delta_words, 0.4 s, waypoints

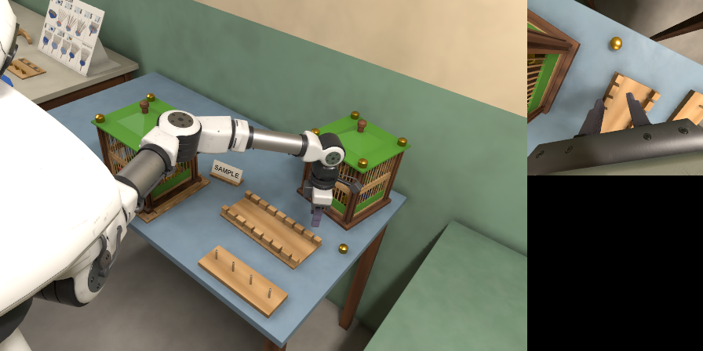R 196 789 815, -1 100 -1, -6 -1 -100, 39. Base. Camera 889, 4 63 78, 100 -7 0

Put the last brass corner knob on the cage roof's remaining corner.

R right 89 down 52 near 30 ccw 4 tipright 1
